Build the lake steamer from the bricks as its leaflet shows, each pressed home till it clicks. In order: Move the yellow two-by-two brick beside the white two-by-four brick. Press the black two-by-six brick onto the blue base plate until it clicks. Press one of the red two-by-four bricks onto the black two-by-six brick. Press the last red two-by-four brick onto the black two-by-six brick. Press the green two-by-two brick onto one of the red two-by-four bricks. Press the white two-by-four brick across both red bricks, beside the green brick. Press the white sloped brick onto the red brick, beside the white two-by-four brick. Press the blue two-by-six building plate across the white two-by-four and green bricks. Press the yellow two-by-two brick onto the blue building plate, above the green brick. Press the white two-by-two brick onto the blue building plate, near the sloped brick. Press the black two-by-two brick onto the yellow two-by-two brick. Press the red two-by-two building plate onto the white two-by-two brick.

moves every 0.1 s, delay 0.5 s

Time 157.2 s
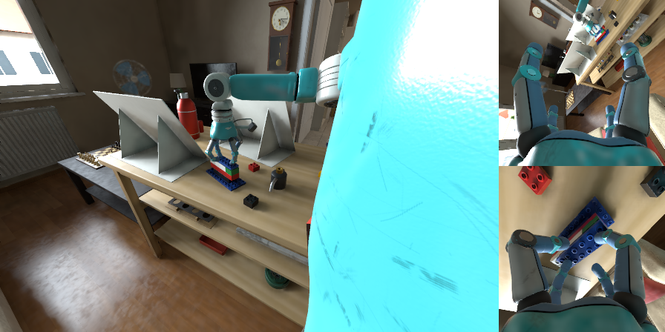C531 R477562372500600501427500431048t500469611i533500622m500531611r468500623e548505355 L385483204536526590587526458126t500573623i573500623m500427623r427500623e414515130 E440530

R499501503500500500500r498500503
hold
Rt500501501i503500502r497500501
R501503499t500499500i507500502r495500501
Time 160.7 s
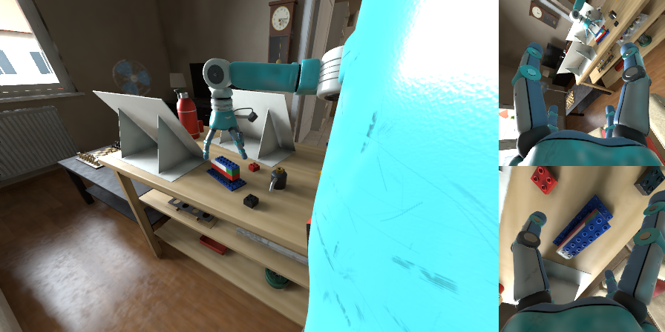C531 R478553372499600501426500432118t500435624i596500609m500566624r404500608e550501356 L385483204536526590587526458126t500573623i573500623m500427623r427500623e414515130 E440530

R553502503500525500500t500507500m500488500e544482483
R553503502500525500500t500508500m500488500e541485480
R554503502500525500500t500508500m500488500e538487478
R554503502500525499500t500508500m500495500e535492476
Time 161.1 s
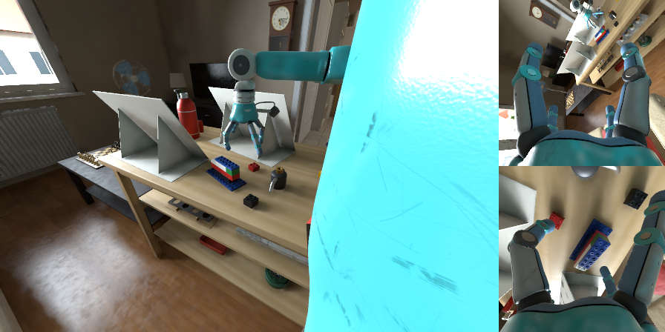C531 R496550373500600501409500458095t500444623i596500608m500553623r404500608e567495355 L385483204536526590587526458126t500573623i573500623m500427623r427500623e414515130 E440530

R554503502499525499500t500509500m500495500
R554503502499525500500t500512500m500497500
R554505502500525500500t500502499m500495499
R554507503500525499500t500511497i497500503m500482494r503500503
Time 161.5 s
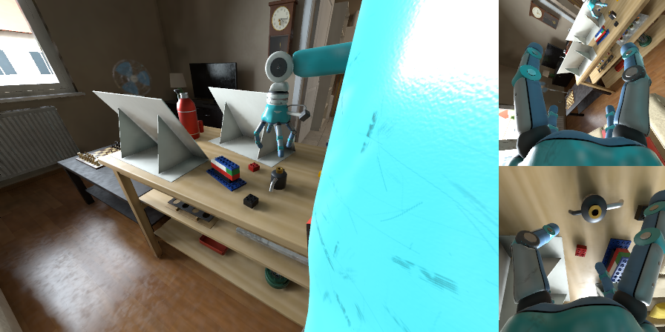C531 R522552375499600501400499500071t500453623i596500608m500538623r404500608e591485345 L385482204536526590587526458126t500573623i573500623m500427623r427500623e414515130 E440530

R548513502500525499500t500503500i499500500m500498500r500500501
R538523502500523500500t500512497i498500502m500489496r503500502
R525527501500517500500t500501501i501500499m500508502r499500499
R511525500500508500500i503500497m500507502
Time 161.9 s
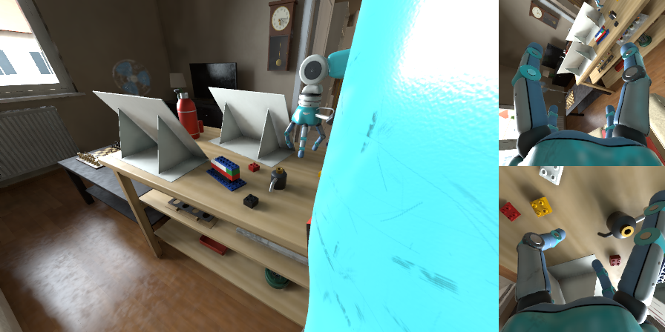C531 R543553376499600500406500533056t500462624i596500608m500532623r404500608e602485336 L385483204536526590587526458126t500573623i573500623m500427623r427500623e414515130 E440530

R502518500i503500497r498500498
R500508500t500498501r497500497
hold
Ri502500498
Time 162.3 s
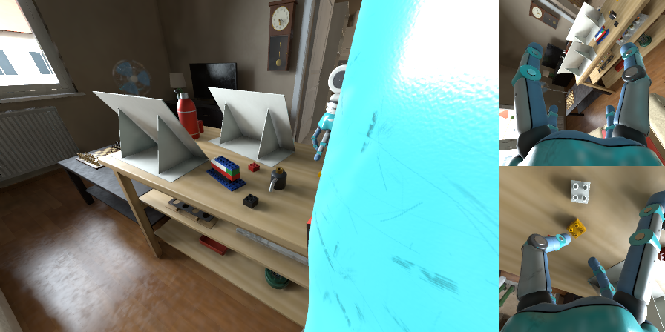C531 R563560377500600500424500565040t500470622i594500610m500524621r405500610e610489325 L385483204536526590587526458126t500573623i573500623m500427623r427500623e414515130 E440530

hold
R499502499
R498510498
R497516497
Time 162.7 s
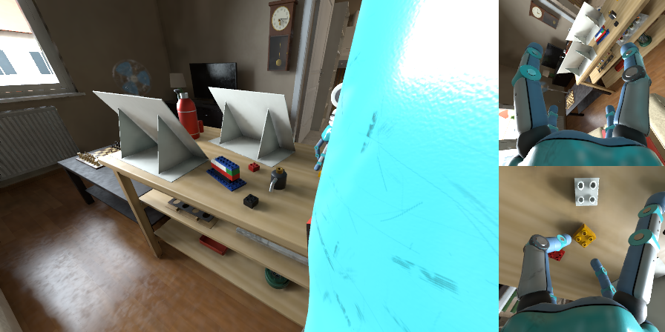C531 R566568377499600500429500571046t500470623i594500610m500530623r407500611e610493323 L385483204536526590587526458126t500573623i573500623m500427623r427500623e414515130 E440530

R498518498500499500500
R499517499
R500514499
R500509500
R501503500
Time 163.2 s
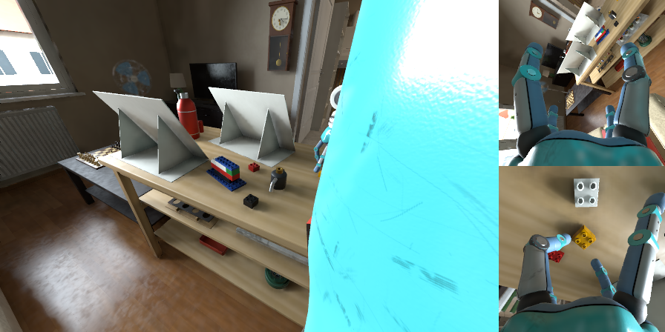C531 R565571377500600500429500571047t500470623i594500611m500530623r407500611e609495324 L385483204536526590587526458126t500573623i573500623m500427623r427500623e414515130 E440530

hold
hold
hold
Rt500508500m500492500r497500497
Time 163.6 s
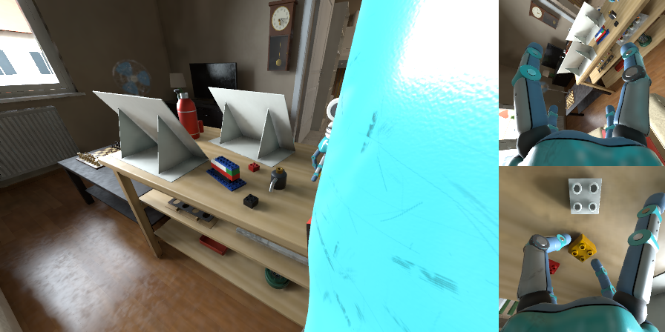C531 R565578376499600500428500570047t500470623i594500611m500530623r407500611e608499324 L385483204536526590587526458126t500573623i573500623m500427623r427500623e414515130 E440530

Rt500512500m500488500
Rt500512500m500488500
Rt500503499m500495498
Rt500511495i501500499m500483492r499500499
Rt500520488i498500501m500471481r501500501
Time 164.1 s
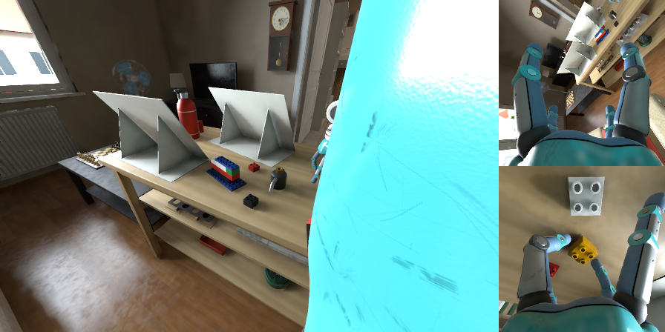C531 R565579376500600500428500570047t500470623i594500611m500530623r407500611e607499324 L385483204536526590587526458126t500573623i573500623m500427623r427500623e414515130 E440530

Rt500526483i496500503m500465475r504500503
Ri495500504m500466476r505500504
Rt500525484i496500503r505500504
Rr505500504
